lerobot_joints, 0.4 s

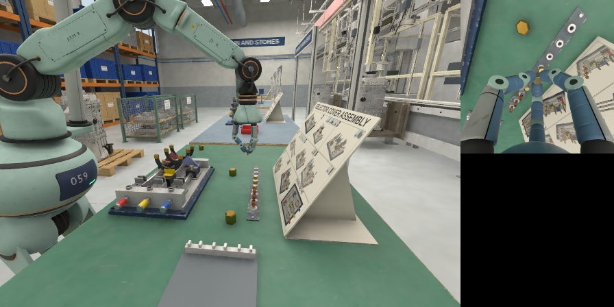R joints -14 50 70 -2 55 12, 602 157 918, 1 0 -100, 100 6 1, 7, tips 0 -11 146, 11 6 146, -10 6 146. Torso joints 305. Base. Camera 646 -556 1120, -14 95 -29, 99 14 -2
{"j1.pos": -14.5, "j2.pos": 49.6, "j3.pos": 69.8, "j4.pos": -1.9, "j5.pos": 54.7, "j6.pos": 12.2, "grip.pos": 5, "thumb_x.pos": 0.0, "thumb_y.pos": -10.7, "thumb_z.pos": 145.7, "index_x.pos": 10.5, "index_y.pos": 5.9, "index_z.pos": 146.2, "middle_x.pos": -10.4, "middle_y.pos": 5.5, "middle_z.pos": 146.5, "t1.pos": 304.9, "forward.pos": 0.0, "left.pos": 0.0, "turn_left.pos": 0.0}

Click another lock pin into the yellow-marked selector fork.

{"j1.pos": -11.3, "j2.pos": 32.1, "j3.pos": 98.7, "j4.pos": -1.6, "j5.pos": 44.2, "j6.pos": -2.6, "grip.pos": 14, "thumb_x.pos": 0.0, "thumb_y.pos": 10.9, "thumb_z.pos": 131.7, "index_x.pos": -18.9, "index_y.pos": -10.9, "index_z.pos": 122.9, "middle_x.pos": 19.0, "middle_y.pos": -11.0, "middle_z.pos": 122.2, "t1.pos": 304.8, "forward.pos": 0.0, "left.pos": 0.0, "turn_left.pos": 0.0}
